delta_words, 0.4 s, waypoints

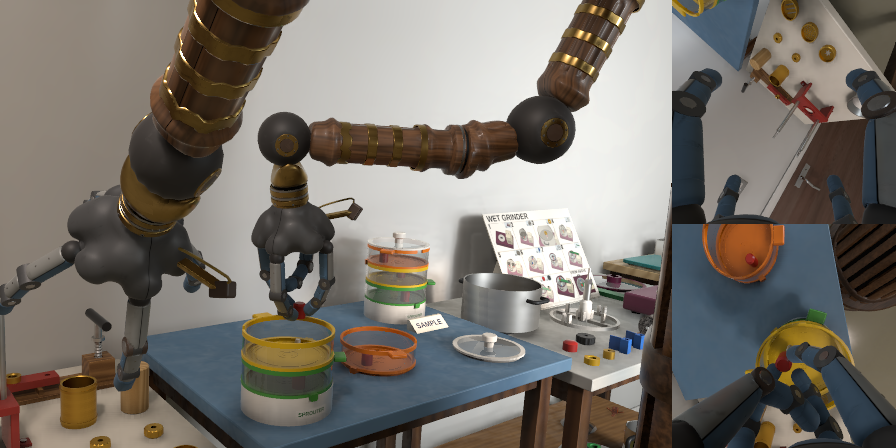R -46 309 1084, 11 97 22, -39 25 -89, 0, tips 0 34 121, 18 0 181, 0 28 179, -18 -1 180. L -265 219 774, -44 64 63, 37 77 -52, 195, tips 0 110 179, 110 0 179, 0 -110 179, -110 0 179. Base. Camera 480, 1 16 99, 100 -5 0

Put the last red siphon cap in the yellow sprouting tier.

R down 12 away 1 tipleft 1t500500500i482500491m500500500r518500489 L right 0 B500500500
